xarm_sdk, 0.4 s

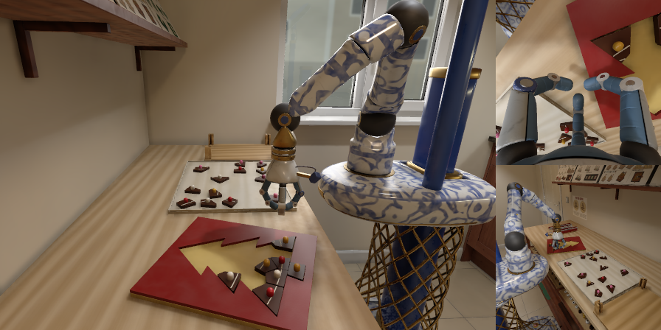R 387 199 64, -1 2 -100, 93 36 0, 20, tips 0 -18 133, 16 9 133, -15 9 133. Base. Camera 525 909 435, -6 -95 -32, -100 6 2
arm.set_servo_cartesian([386.7, 199.4, 64.5, -180.0, -1.4, 111.0])
arm.set_gripper_position(118)
arm.move_thumb(0.0, -17.8, 132.5)
arm.move_index(15.6, 8.8, 132.8)
arm.move_middle(-15.5, 9.0, 132.6)
base.move(0.0, 0.0, 0.0)

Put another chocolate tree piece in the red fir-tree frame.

arm.set_servo_cartesian([387.8, 82.7, 65.0, -179.9, -0.8, 103.2])
arm.move_thumb(0.0, -17.8, 132.4)
arm.move_index(14.8, 8.2, 132.7)
arm.move_middle(-15.4, 8.5, 133.0)
base.move(-0.1, -0.1, 0.0)
